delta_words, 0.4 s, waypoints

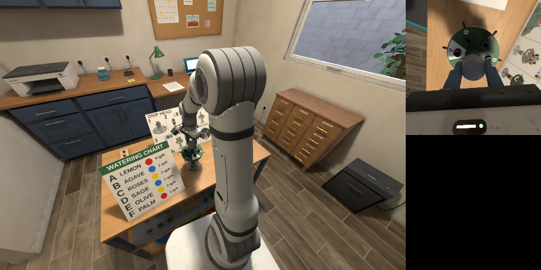R -63 537 507, 0 100 1, -75 0 66, 40. Base. Camera 743, 0 68 73, 100 0 0

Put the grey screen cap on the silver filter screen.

R right 1 cw 52 close 6 B500500500
